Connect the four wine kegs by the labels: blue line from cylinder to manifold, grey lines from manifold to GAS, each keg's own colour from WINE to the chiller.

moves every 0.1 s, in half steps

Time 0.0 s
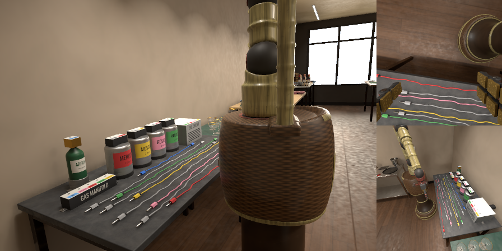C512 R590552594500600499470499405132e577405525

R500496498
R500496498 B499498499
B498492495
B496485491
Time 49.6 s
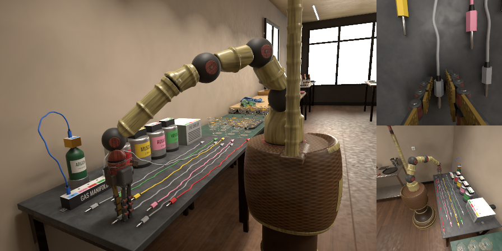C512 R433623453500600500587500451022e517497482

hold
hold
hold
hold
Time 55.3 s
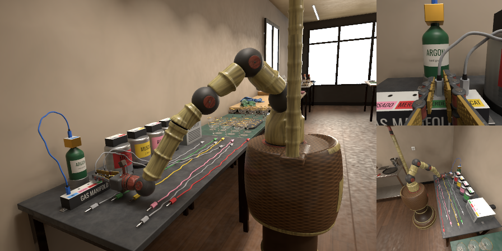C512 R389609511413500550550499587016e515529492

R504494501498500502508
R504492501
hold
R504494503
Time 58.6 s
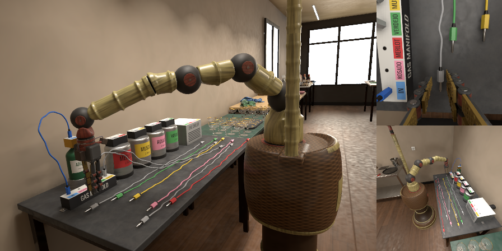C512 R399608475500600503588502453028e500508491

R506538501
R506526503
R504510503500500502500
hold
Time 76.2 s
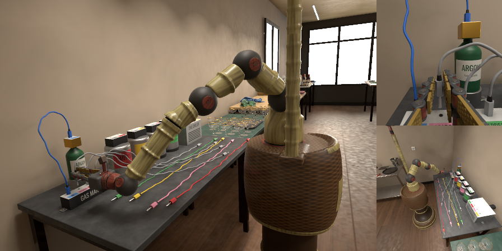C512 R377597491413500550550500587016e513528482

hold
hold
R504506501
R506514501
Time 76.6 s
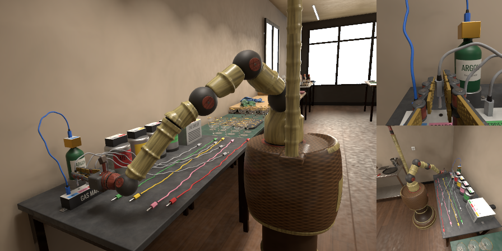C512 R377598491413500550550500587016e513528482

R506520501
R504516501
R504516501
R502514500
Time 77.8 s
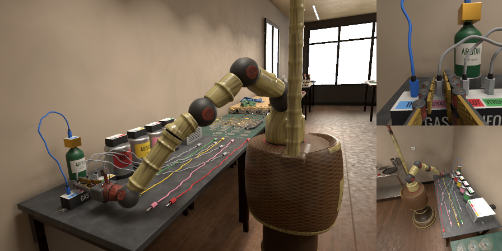C512 R378609491413500550550499587016e511539481

R511560506
R511558506
R509538506496498491500
R506516503497498495500
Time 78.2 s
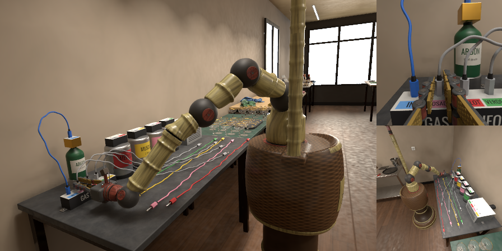C512 R378609491413499550550499587016e511539481

R506504503498500498500
R504496503498500500510
R504494503498500502508
Re515522507
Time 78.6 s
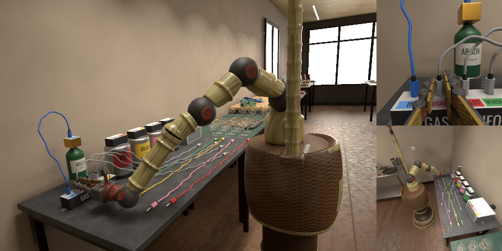C512 R378609491413499550550499587016e511537481

Re513522506
hold
hold
hold
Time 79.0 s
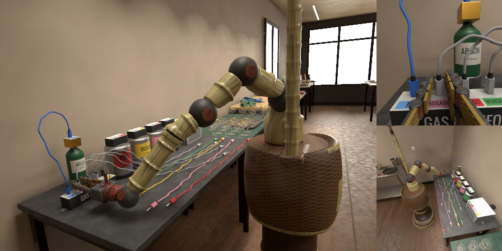C512 R377609491413500550550500587024e513539481

R504492501
hold
hold
hold
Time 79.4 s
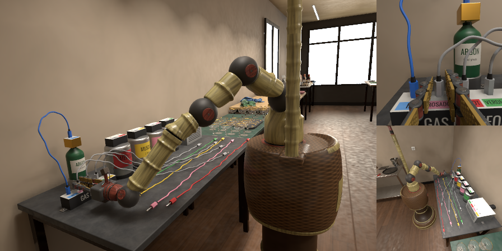C512 R378609491413500550550500587024e513538481

R529484485501496494500
R559472468504492489500
R584460454505492485500
R594458450503492482504
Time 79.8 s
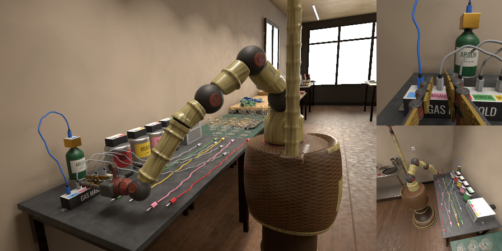C512 R390603483411506545545493589024e519526480

R603452458490500486500
R610446475477510490500
R604438509470522495500
R595432550467530500500
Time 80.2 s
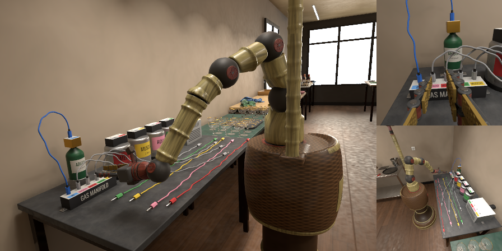C512 R412592481416519550552505585028e533503478

R580434586464538506500
R568436606464544510500
R561438611463548512500
R561438613463550516500
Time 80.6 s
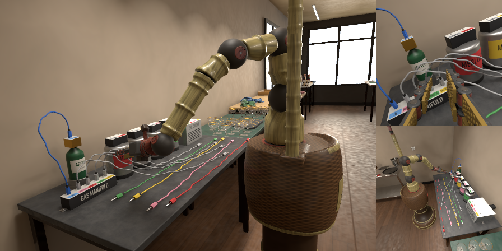C512 R426579502431529567573530562028e542487485

R559436610462552520500
R559438610464552522500
R559440610465552524500
R560444608465554526500
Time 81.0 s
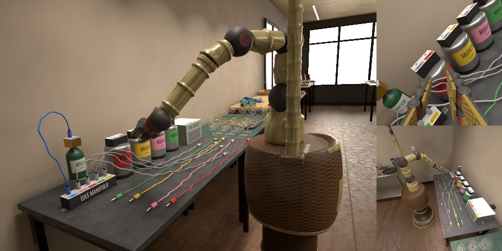C512 R438567525452539579581555522028e549475494

R558448606466554528500
R556454604468554529500
R555460601470554529500
R555462601470554529500
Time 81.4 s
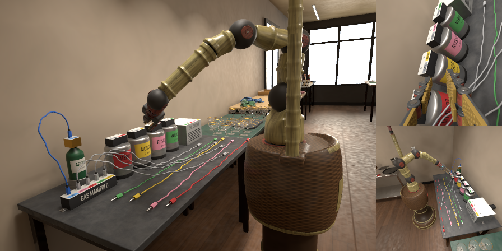C512 R449558547473550582567571479028e555468502

R557468602472556530500
R557474600474556530500
R555480599476556530500
R554482597478556531500
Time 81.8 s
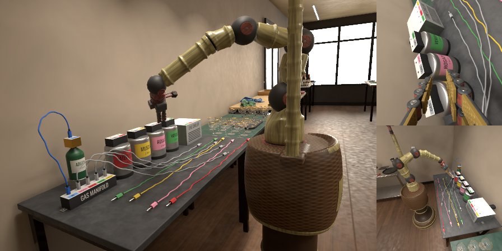C512 R460554568493562578534575444028e559464510

R554486597478556531500
R554492597481556529500
R552496597482556529500
R552502595482556529500
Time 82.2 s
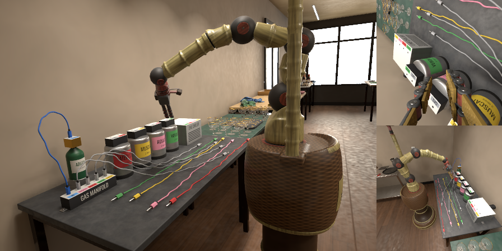C512 R471553589509573568491568428028e560462519

R552504595484556530500
R552508593486556530500
R552514593487556528500
R552518593487556528500
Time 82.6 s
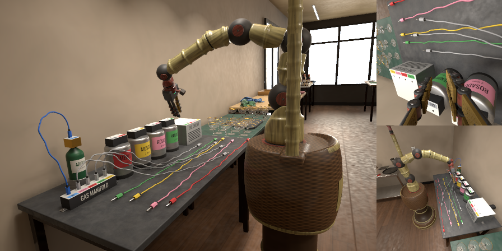C512 R482556609518583553448554434028e559462528

R550520594489558528500
R550522594491558529500
R550526592491558529500
R550526592491556529500
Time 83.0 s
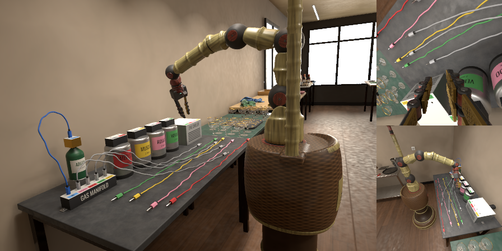C512 R492562629519591538415534461028e558465540

R550530592491556529500
R550540592491558527500
R547554588491558527500
R544570581491558527500
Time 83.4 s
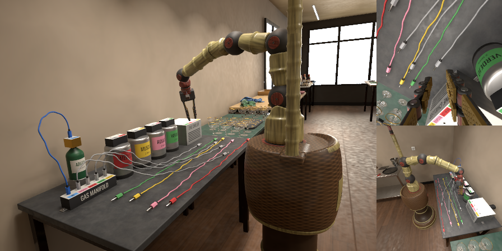C512 R502573648514596523401514500028e558470555

R538584572489558525500
R532600559486558524500
R523612541484556521500
R516616523484552520500
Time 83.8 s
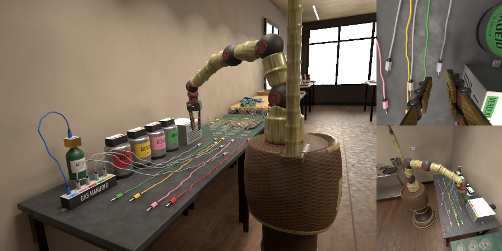C512 R508596660505600508409501541028e558483572

R506598509487538514500
R502574500492524509500
R499552496495512505500
R499542496498506502500
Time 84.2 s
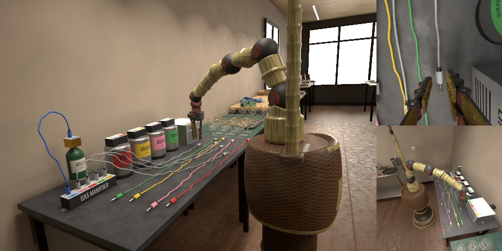C512 R508611661500600501417499556028e557493580

R501526496
R501510496500500500500
hold
Re495520503
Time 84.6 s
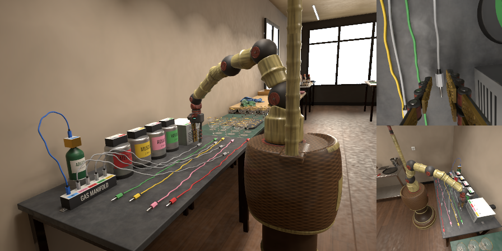C512 R508614661500600500417500556028e557495581

hold
hold
hold
hold
R501496496
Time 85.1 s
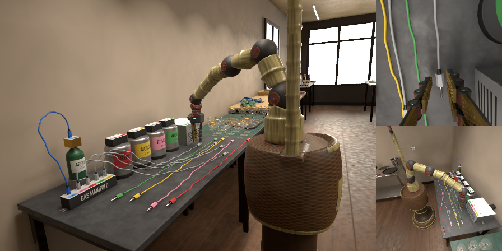C512 R508614661500600500417500556028e557496581

R499496494
hold
hold
hold
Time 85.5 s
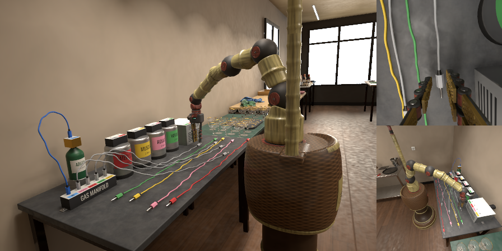C512 R508614661500600500417500556028e557496580

R500516498500494500500
R498536500500488500500
R500540498500490500500
R500526500
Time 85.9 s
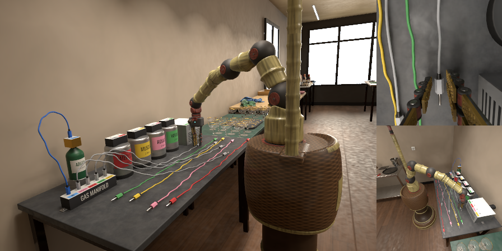C512 R508621661500600500414500551028e556500582

R500510498
R501504496
R501498496
hold
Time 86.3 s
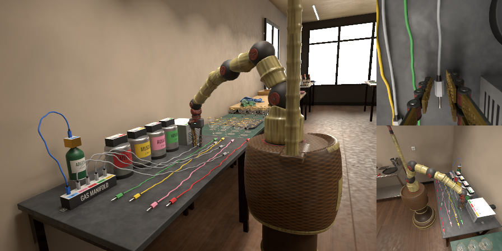C512 R508623661500600500414500551028e556501583

R500496498500500500472
hold
hold
hold
hold
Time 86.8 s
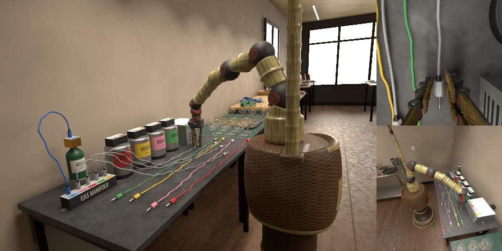C512 R507623661500600500414500551023e556501583

hold
hold
hold
hold
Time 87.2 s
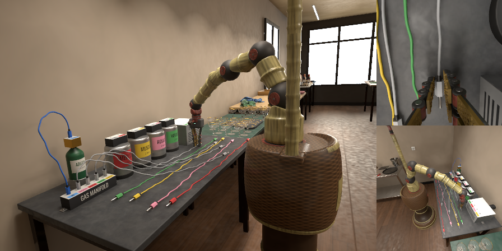C512 R507623661500600500414500551016e556501583

hold
hold
hold
R503466492500502502500e505492497
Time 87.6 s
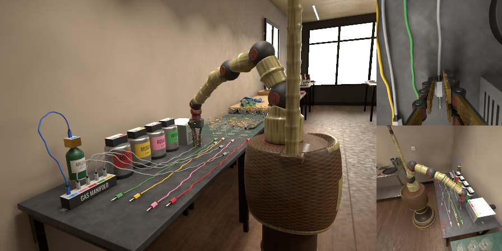C512 R507623661500600500414500551016e556501583

R505436485497504506500e513474486
R496404469489506514500
R483396450484510523500
R461398434481514527500
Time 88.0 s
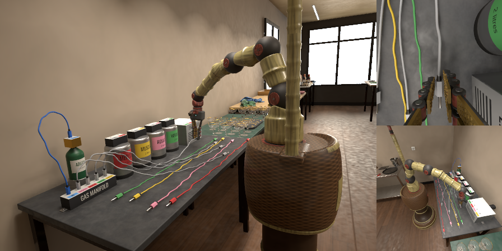C512 R506606655490599495417494555016e561490577

R446412419477514528500
R429426410477514528500
R421436407478514531500
R420442402478514531500
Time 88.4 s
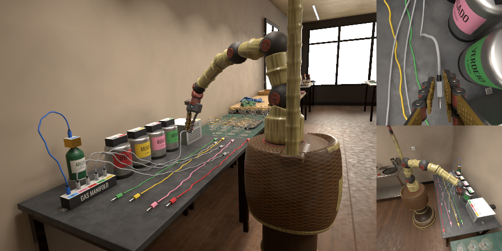C512 R492590637469593483425487565016e564479568

R420442402476514530500
R420442402476514530500
R420442404478514531500
R422442405478514531500
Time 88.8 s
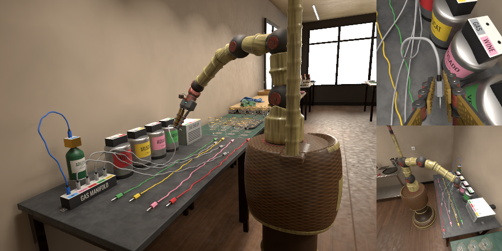C512 R475579617448581474436483575016e565473559

R422442403478514531500
R420442402478514531500
R420442404478514531500
R421440407478514531500
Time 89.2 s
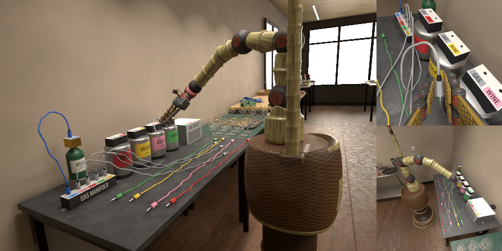C512 R458567597429564470448482583016e566470549

R422442405478514531500
R422442405478514531500
R422442405478514531500
R424442405478514531500e491506460
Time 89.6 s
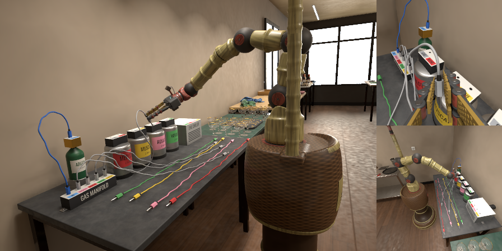C512 R441555577415542470461485591016e567470539

R423444407478516531500
R416448414478516531500
R404456422480514531500
R391474438481514529500
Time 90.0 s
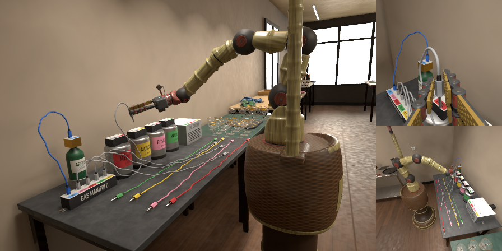C512 R422544559405519475473492596016e563473532

R386494455481514529500
R399520472484512523500
R422540484489508514500
R459548493495504507500
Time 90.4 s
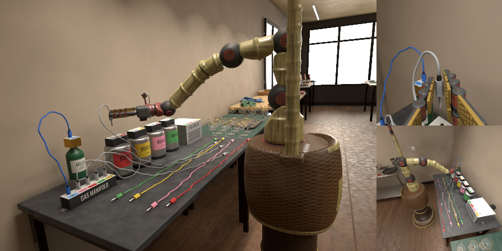C512 R400548552402502481481499598016e548487532

R488544498
R502534498
R502522498
R502512500
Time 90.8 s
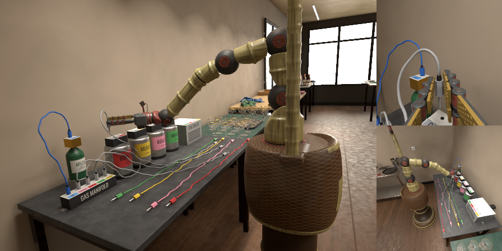C512 R398556551402500482482500598016e544492533

hold
hold
hold
hold
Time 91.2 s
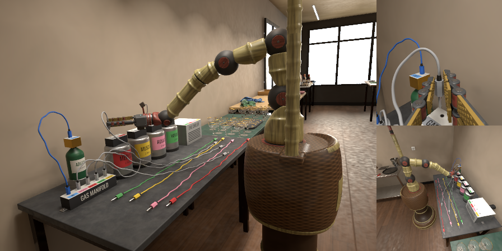C512 R398557551402500482482500598016e544493533

hold
R504496503
R506496503
hold
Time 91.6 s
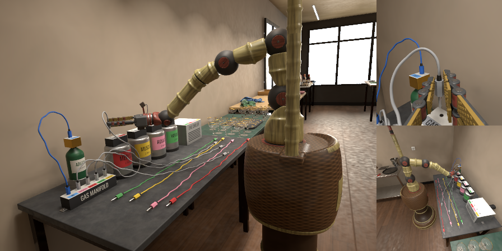C512 R398557552402500482482500598016e544493533

hold
hold
R504506503
R503516505
R503520505
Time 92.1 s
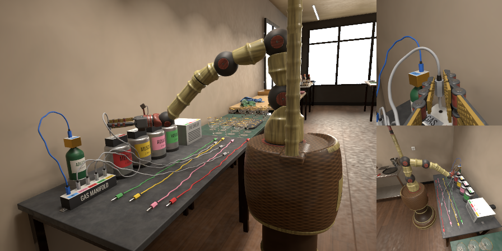C512 R398560552402500482482500598016e543494533

R502518502
R504516501
R504518501
R504522501
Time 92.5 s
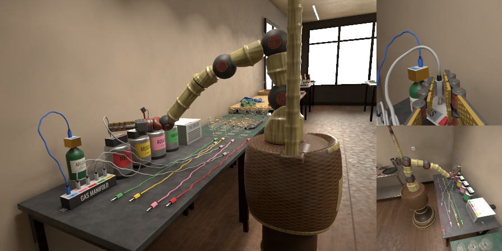C512 R398564553402500482482500598016e542497534

R504522501
R504532501501502496500
R504540501499502492500
R506548501
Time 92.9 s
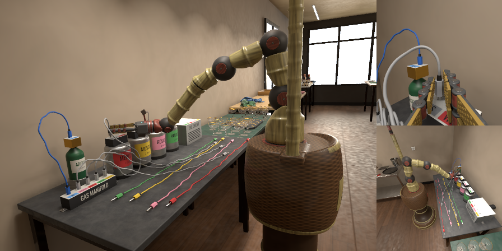C512 R398566553402499482482499598016e540499535

R506560499500500488500
R508568499499502486500
R508560499499502484500
R508562499
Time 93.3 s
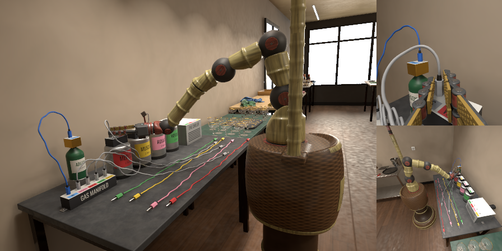C512 R398569552402500482482499598016e539501535

R508560499
R506540501498502489500
R506518501497502493500
R504504501498500498500
